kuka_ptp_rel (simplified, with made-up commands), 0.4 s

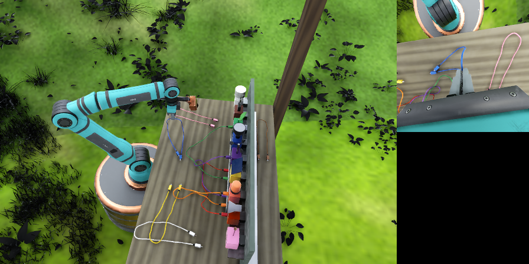R joints -28 -34 123 0 92 16, 280 114 995, 0 -1 -100, -20 98 -1, 3. Base. Camera 662 -924 2198, -14 62 -77, 97 23 2

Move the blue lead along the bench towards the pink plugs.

PTP_REL {A1 -3.86, A2 0.63, A3 8.37, A4 0.01, A5 -9.00, A6 3.87}
GRIP(0.0)
